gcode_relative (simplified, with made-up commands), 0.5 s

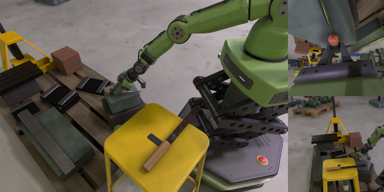R 556 -275 384, 62 -19 -76, 13 98 -14, 30. Camera 515 466 1056, -11 -70 -71, -99 17 -2

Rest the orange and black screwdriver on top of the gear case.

G91 G1 X0.5 Y-0.2 Z-1.3 A0.0 B0.0 C0.0 S0.8
